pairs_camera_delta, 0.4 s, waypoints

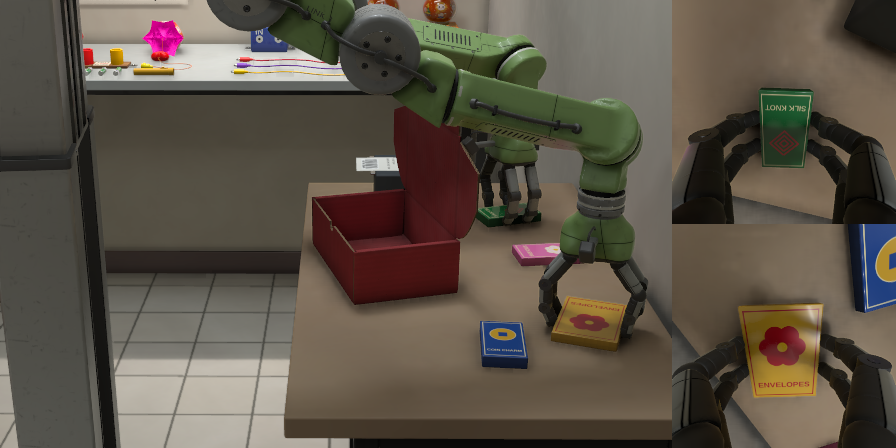R 339 123 1384, 0 93 36, -93 -13 34, 80, tips 18 -50 146, 18 46 147, -18 47 147, -18 -49 146. L 293 -24 1769, 0 94 35, -31 -33 89, 51, tips 18 34 146, 18 -33 146, -18 -33 146, -18 34 146. Base. Camera 625, 0 -93 -36

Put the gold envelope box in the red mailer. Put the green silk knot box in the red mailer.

R: position x=+0 y=-1 z=-1 grip=-16 thumb thumb_x=+0 thumb_y=+10 thumb_z=+0 index index_x=+0 index_y=-13 index_z=-1 middle middle_x=+0 middle_y=-14 middle_z=-1 ring ring_x=+0 ring_y=+16 ring_z=+0 | L: position x=+0 y=-1 z=+0 grip=-15 thumb thumb_x=+0 thumb_y=-9 thumb_z=-2 index index_x=+0 index_y=+14 index_z=-2 middle middle_x=+0 middle_y=+14 middle_z=-2 ring ring_x=+0 ring_y=-14 ring_z=-3 | base forward=+0 left=+0 turn_left=+0.0
